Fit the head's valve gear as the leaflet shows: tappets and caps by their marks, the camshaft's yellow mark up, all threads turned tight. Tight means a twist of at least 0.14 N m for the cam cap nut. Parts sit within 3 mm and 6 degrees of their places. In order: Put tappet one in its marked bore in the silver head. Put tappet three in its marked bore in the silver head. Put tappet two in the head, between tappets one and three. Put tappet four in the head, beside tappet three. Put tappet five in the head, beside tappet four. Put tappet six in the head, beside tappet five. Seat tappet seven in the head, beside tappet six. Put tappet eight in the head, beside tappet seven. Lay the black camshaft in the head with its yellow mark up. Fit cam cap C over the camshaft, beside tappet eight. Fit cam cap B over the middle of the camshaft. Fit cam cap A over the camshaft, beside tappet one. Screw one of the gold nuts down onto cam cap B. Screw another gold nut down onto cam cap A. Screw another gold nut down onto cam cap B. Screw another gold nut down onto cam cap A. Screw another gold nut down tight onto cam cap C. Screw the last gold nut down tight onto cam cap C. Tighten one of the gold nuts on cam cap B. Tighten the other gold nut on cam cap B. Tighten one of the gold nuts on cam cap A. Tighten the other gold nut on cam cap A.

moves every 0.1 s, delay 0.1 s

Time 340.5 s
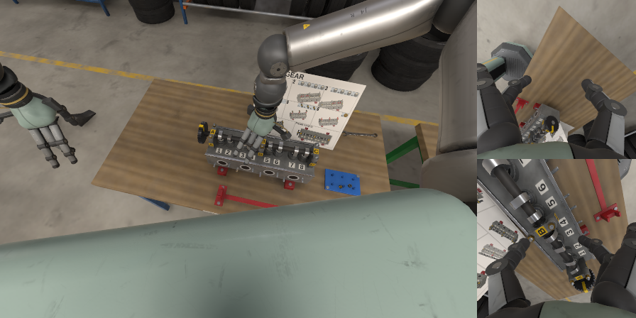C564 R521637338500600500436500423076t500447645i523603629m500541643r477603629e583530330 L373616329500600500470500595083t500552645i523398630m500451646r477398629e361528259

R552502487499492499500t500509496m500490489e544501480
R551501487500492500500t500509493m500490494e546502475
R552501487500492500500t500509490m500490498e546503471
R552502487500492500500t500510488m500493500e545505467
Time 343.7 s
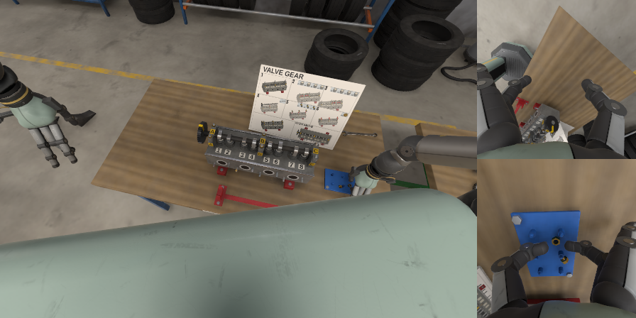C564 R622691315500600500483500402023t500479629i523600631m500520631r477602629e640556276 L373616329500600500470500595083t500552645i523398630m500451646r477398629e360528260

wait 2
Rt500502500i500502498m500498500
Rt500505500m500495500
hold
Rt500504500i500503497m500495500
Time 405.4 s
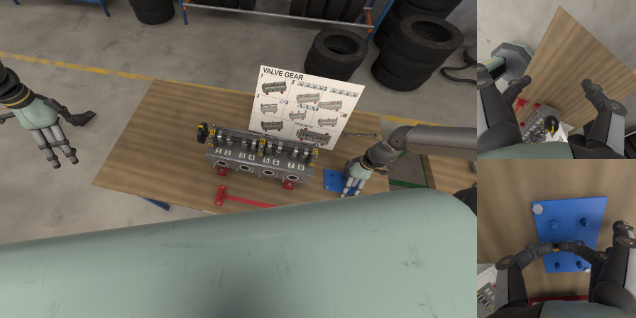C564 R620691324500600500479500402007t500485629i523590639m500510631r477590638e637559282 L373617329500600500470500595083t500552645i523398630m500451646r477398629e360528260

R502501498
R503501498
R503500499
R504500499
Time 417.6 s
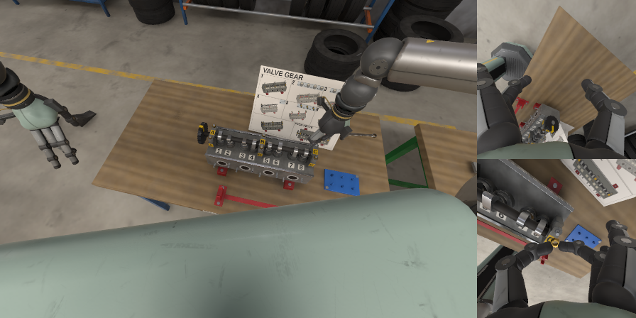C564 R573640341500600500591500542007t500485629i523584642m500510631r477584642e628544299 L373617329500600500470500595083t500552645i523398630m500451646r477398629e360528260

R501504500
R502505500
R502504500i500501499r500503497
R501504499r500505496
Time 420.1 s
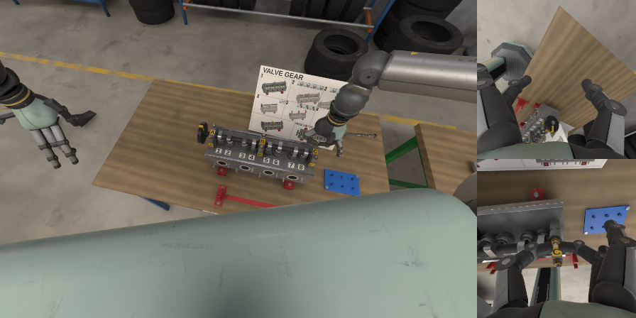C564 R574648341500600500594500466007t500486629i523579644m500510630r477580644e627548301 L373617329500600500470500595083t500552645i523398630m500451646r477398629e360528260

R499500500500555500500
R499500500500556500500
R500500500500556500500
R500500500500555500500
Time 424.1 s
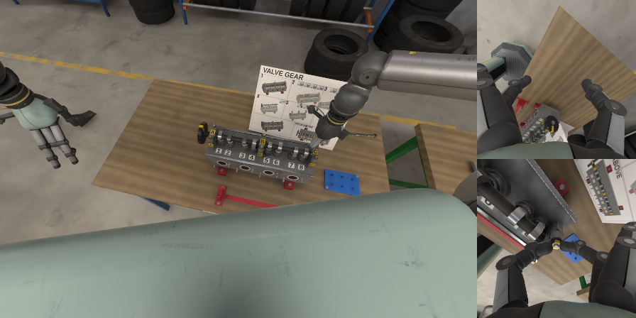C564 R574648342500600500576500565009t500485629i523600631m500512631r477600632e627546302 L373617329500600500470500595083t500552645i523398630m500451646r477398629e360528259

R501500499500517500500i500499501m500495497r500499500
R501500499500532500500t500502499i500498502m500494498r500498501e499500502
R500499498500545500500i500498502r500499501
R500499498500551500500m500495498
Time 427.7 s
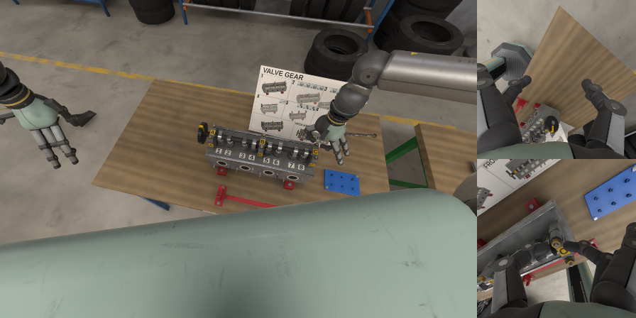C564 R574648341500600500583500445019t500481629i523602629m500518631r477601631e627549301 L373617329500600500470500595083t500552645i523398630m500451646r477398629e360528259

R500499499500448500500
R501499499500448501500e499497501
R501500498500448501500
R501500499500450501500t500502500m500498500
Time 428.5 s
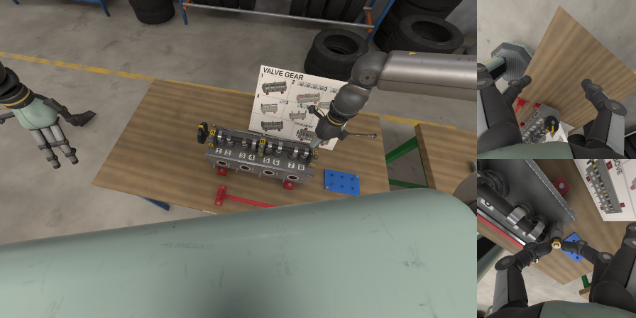C564 R574649341500600499576500564011t500484629i523602629m500514631r477602629e627547302 L373617329500600500470500595083t500552645i523398630m500451646r477398629e360529259

Rt500499499m500498499
R500500498500502500500t500501498i500497503m500495497r500497503
R501500499500508500500i500495504r500496504
R500500499500517500500t500503498i500494505m500494497r500494505
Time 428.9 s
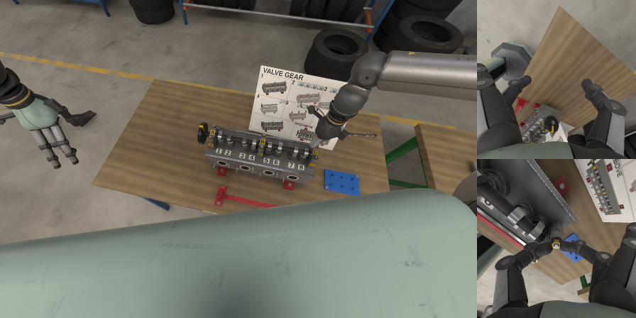C564 R574649341500600500577500563009t500485628i523602630m500512631r477601630e627546302 L373617329500600500470500595083t500552645i523398630m500451646r477398629e360528259

R500500498500532500500t500503499i500495504r500494505
R500500498501545500500i500494504r500497503
R500500499501551500500i500494504m500494497r500496503
R500500499500552500500t500504499i500494504m500493497e499501503
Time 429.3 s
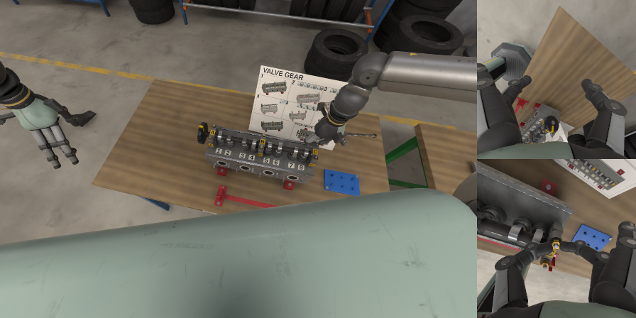C564 R574649341500600500600500506009t500485628i523593636m500512630r477596635e627548301 L373617329500600500470500595083t500552645i523398630m500451646r477398629e360528259

R500500499500553500500t500504498i500494504m500492496r500498502
R500500499500553499500t500505498i500494504m500491496r500501500
R500500499500552499500i500493504m500490495r500501499
R500500499500552500500t500506497i500493504m500489494r500499501
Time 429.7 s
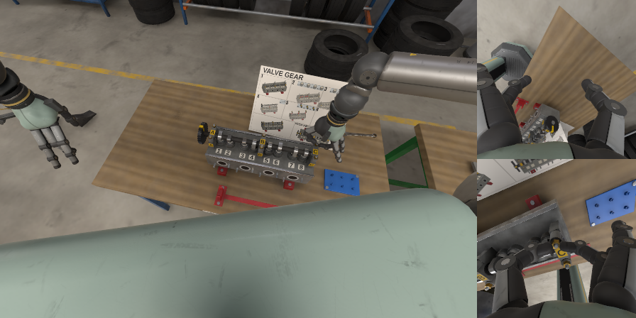C564 R574649341500600500580500441009t500486628i523588640m500512631r477592638e627548301 L373617329500600500470500595083t500552645i523398630m500451646r477398629e360528260

R500500499500552500500e499500502
R500500499500553500500i500494503r500499500
R500500500500552500500
R500500500500552500500r500498501
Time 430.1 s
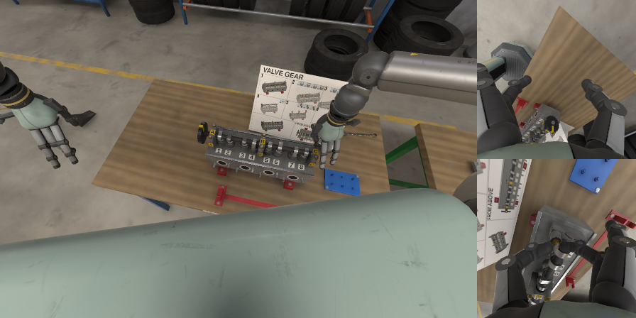C564 R574648341500600500515500401008t500486628i523581644m500512631r477589640e628549301 L373617329500600500470500595083t500552645i523398630m500451646r477398629e360528260

R500500500500552500500i500498501r500495503
R500500500500550500500t500504498m500491496
R500500500500538500500t500501500i500501500m500497499r500499500e498498503
R501500499500524500500t500499500m500501500r500503498
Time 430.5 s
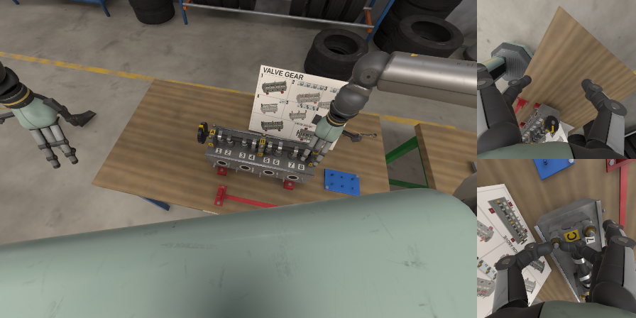C564 R574648341500600500443500418008t500486628i523578645m500512631r477585642e628551300 L373617329500600500470500595083t500552645i523398630m500451646r477398629e360528260

R501500499500512500500
Rt500498500m500501500
Rm500501500
Rt500496500m500504500
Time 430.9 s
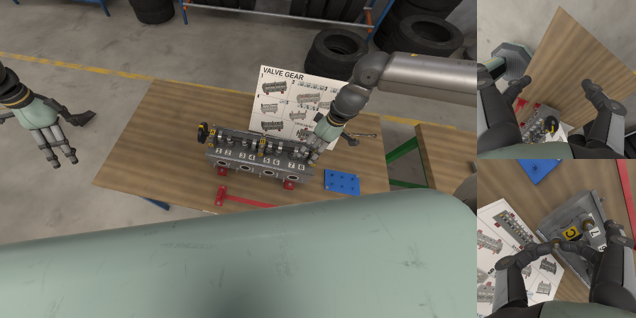C564 R574648341500600500431500428011t500484628i523580645m500513631r477588640e628550300 L373617329500600500470500595083t500552645i523398630m500451646r477398629e360528260

R500499499m500505500
hold
R500499499500499500500i500511494m500502500r500507495
R500498500500492500500i500513492r500510492
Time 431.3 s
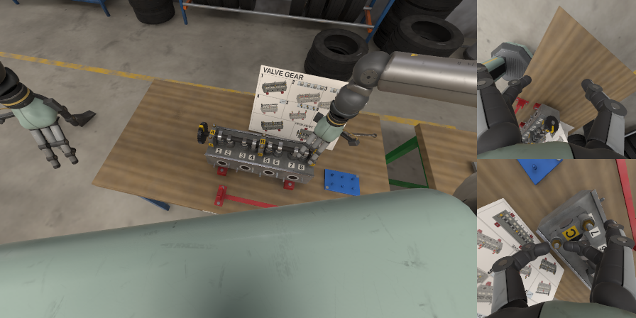C564 R574648341500600500431500427018t500481628i523580645m500518631r477588640e628550300 L373617329500600500470500595083t500552645i523398630m500451646r477398629e360528259

R500497500500483500500i500513492r500511492
R500498500500470500500i500511492r500508493
R500499499500459500500i500511492r500505496
R500499499500454500500i500508493r500503497
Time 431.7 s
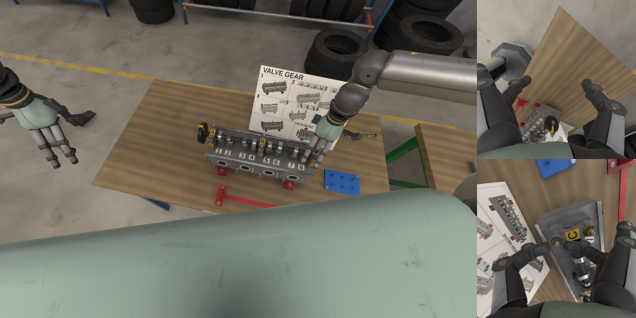C564 R574648342500600500460500408019t500481628i523595635m500518631r477600631e628550301 L373617329500600500470500595083t500552645i523398630m500451646r477398629e360528259

R500499499500454500500
R501499499500453500500i500503498
R501500499500453500500e499497501
R501500498500454501500
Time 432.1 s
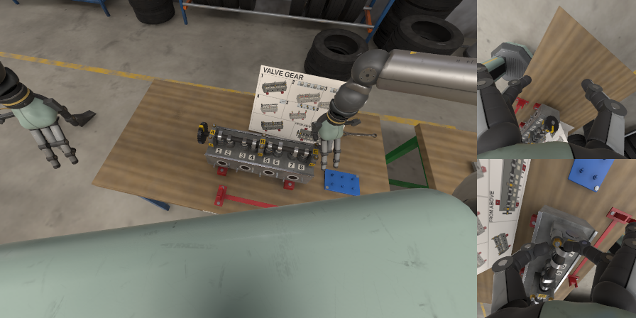C564 R574648342500600499528499404019t500481628i523602629m500518631r477602629e627550301 L373617329500600500470500595083t500552645i523398630m500451646r477398629e360528259

R500499499500453501500
R500499499500452500500e498495503
R500499499501453500500
R500499499501454500500
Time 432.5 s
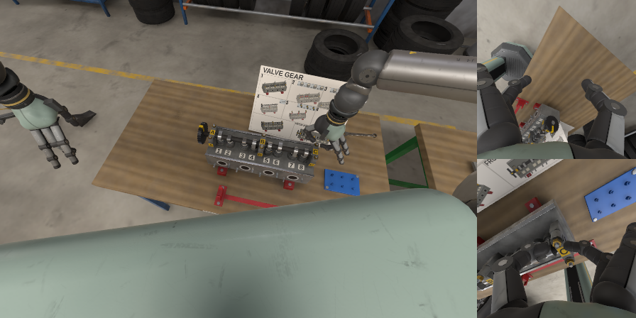C564 R574648342500600500584500446019t500481628i523603629m500518631r477602629e627548301 L373617329500600500470500595083t500552645i523398630m500451646r477398629e360528259

R501500498500455500500t500501501m500498500
R501501499500465500500t500505501m500495500
R500502499500477501500m500495500
R500502499500488500500m500495500
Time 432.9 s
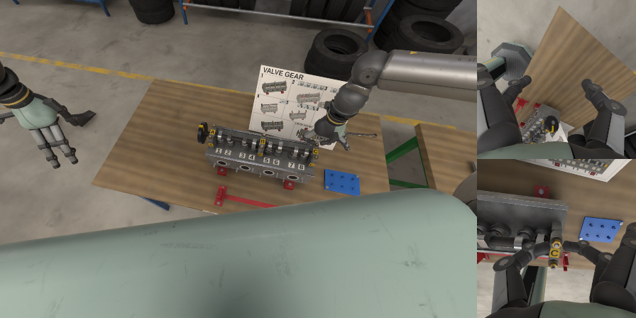C564 R574648342500600500600500501015t500483629i523603629m500515631r477602629e627547301 L373616329500600500470500595083t500552645i523398630m500451646r477398629e360528259

Rt500504500m500495500
R500499499500500500500m500499500
R500499499500502501500t500500498i500499501m500497498r500500501
R500499499500508500500t500502497i500495504m500493496r500498502
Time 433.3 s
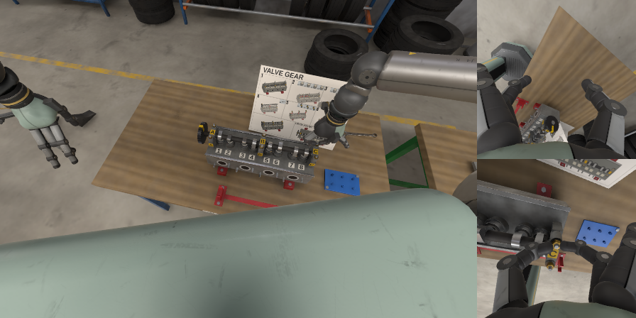C564 R574648342500600500600500507009t500486630i523603629m500513631r477602629e627548301 L373616329500600500470500595083t500552645i523398630m500451646r477398629e360528259

R500500499500517500500t500501498i500494505m500495497r500495504e498499504
R500500499500533500500t500502499i500494505m500494497r500494505
R500500499500548500500i500494505m500493497r500494505
R500500499500555500500t500503499i500494505r500494504
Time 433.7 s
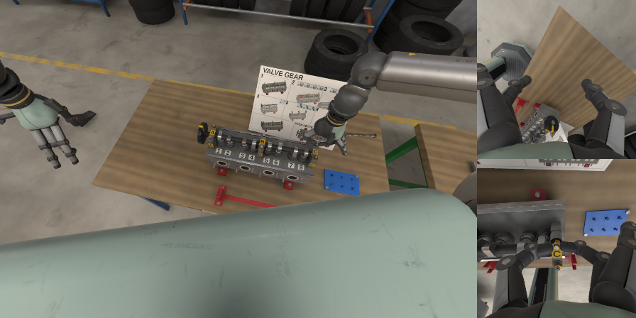C564 R574649342500600500596500471008t500486628i523597634m500512630r477598633e627548301 L373617329500600500470500595083t500552645i523398630m500451646r477398629e360528259

R499499499500556500500i500494504m500492496r500493505e499501502
R499499499500556499500t500504498i500497502m500491495r500493504
R499500499500556499500i500498501m500490495r500493504
R499500500500556500500t500505498i500496503m500489494r500493504
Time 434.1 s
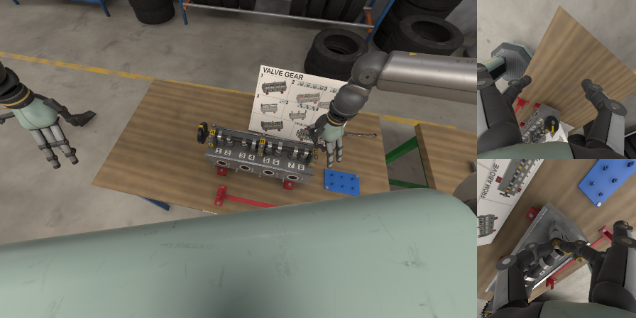C564 R574648341500600500542500409007t500487628i523591639m500512630r477590638e627549301 L373617329500600500470500595083t500552645i523398630m500451646r477398629e360528260

R500499500500555500500i500494503r500495503
R500499500500556499500i500495503r500495503e498500503
R500500500500553499500t500503499i500499500m500491496r500497502
R500500500500540500500t500501499i500503498m500497498r500501500
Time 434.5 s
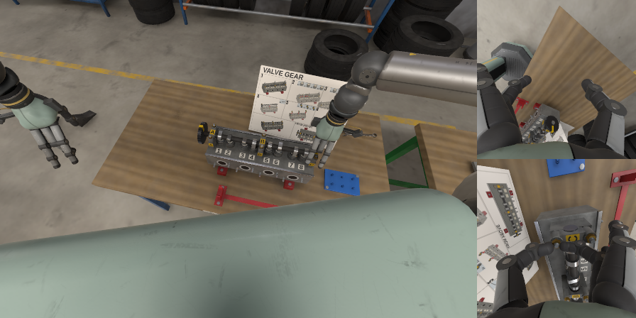C564 R574648342500600500461500408007t500487628i523585642m500512630r477584642e627550301 L373617329500600500470500595083t500552645i523398630m500451646r477398629e360528260

R500500500501525500500t500499500m500501500r500503498
R500500500500512500500i500502499
R500500499500504500500t500498500m500501500
Rt500498500m500502500
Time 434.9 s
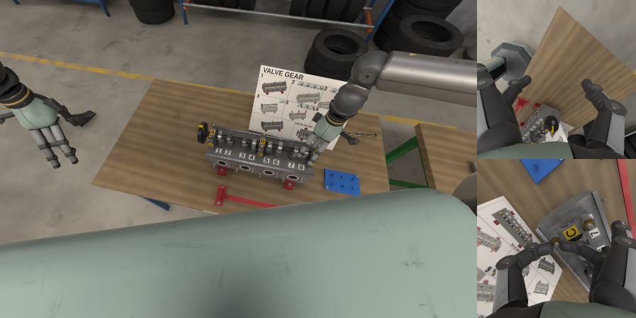C564 R573648342500600500433500426009t500486628i523589640m500513630r477586641e627551301 L373617329500600500470500595083t500552645i523398630m500451646r477398629e360528260

Rt500496500i500501500m500504500
Rt500496500m500505500
Ri500504497r500505497
R501499499500499500500i500506495m500502500r500511493
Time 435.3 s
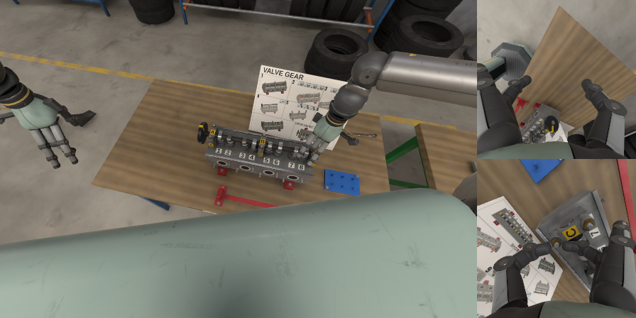C564 R574648341500600500433500426016t500483628i523590639m500517630r477586640e628551301 L373617329500600500470500595083t500552645i523398630m500451646r477398629e360528259

R501498499500492500500i500505496r500512492
R501497499500483500500t500499501i500507495r500511493
R501498499500468500500t500499501i500512490
R500499499500455501500r500504497
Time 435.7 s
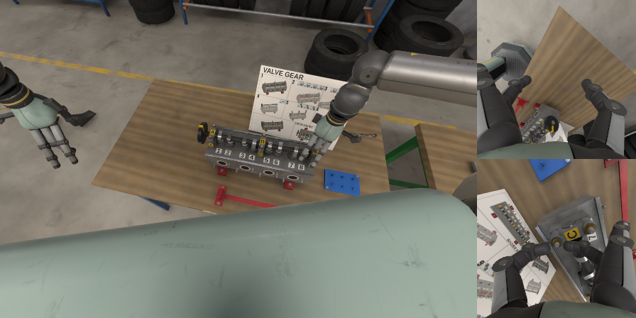C564 R574648341500600500448500414018t500481628i523593637m500518630r477599632e628551300 L373617329500600500470500595083t500552645i523398630m500451646r477398629e360528259

R500499498500450501500i500507494r500502498e498496503
R501499498500448500500
R500499499500448500500i500504496
R500500499500449500500
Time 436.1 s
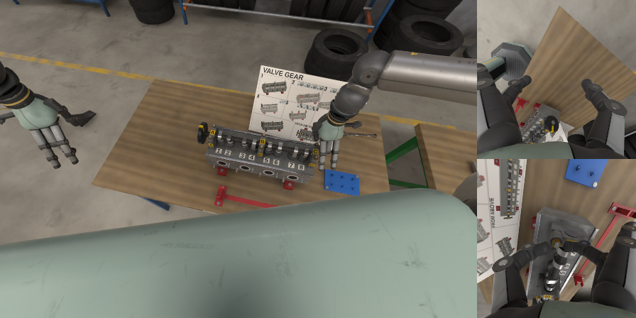C564 R574648341500600500521500402019t500481629i523600632m500518630r477602630e628549301 L373617329500600500470500595083t500552645i523398630m500451646r477398629e360528259

R500500499500448501500i500504497e498496503
R500499499500448501500
R501499499501448501500
R501500498500449500500i500501499
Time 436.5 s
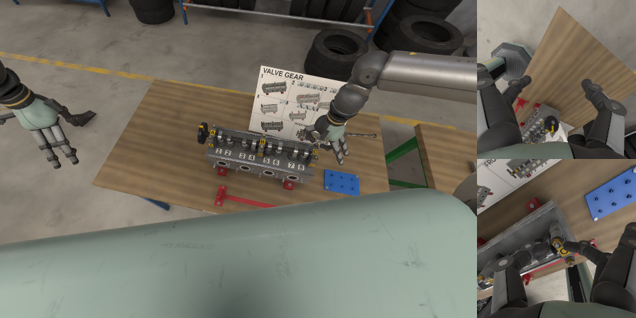C564 R574648341500600500584500445019t500481629i523602630m500518630r477602629e627548301 L373617329500600500470500595083t500552645i523398630m500451646r477398629e360528259

R501499499500448500500
R500499500500448500500e497496503
R500500499500448501500
R500499499500451501500t500502500m500498500
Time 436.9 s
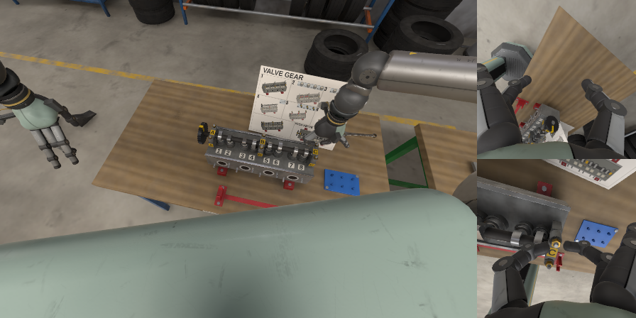C564 R574648341500600500598500520019t500481629i523603629m500518630r477602629e627548301 L373617329500600500470500595083t500552645i523398630m500451646r477398629e360528259

R501500499501462500500t500505500m500495500
R501502499501475500500
R500502499500488500500t500504500m500495500
Rt500504500m500496500
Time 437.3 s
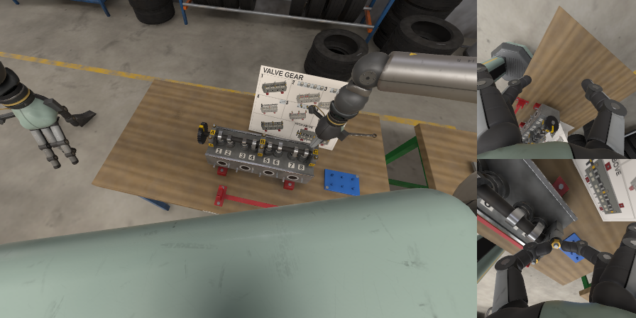C564 R574649342500600500576500565010t500485629i523603629m500513630r477602629e627547301 L373617329500600500470500595083t500552645i523398630m500451646r477398629e360528259

Rt500499500m500499500
R501499499500502500500t500501498i500498502m500496497r500498502
R501500499500508500500i500495504r500495504e499497502
R500500499500517500500t500503498i500494505m500495497r500494505
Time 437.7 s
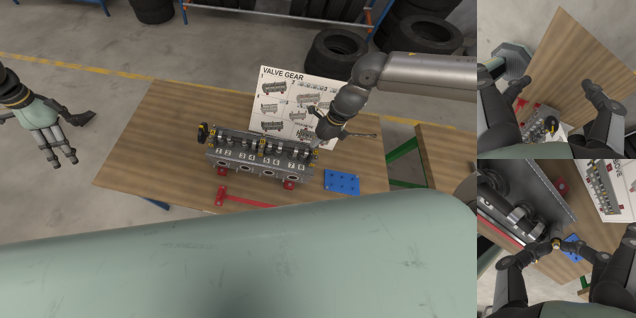C564 R574649341500600500577500563009t500485629i523602630m500512630r477602630e627547301 L373617329500600500470500595083t500552645i523398630m500451646r477398629e360528259

R500500499500532500500m500495499r500494505
R500499499500545500500i500494504r500494504
R500499499500551500500t500503499i500494504m500494498r500493505
R500500499500551500500t500504499i500493505m500493497r500493504
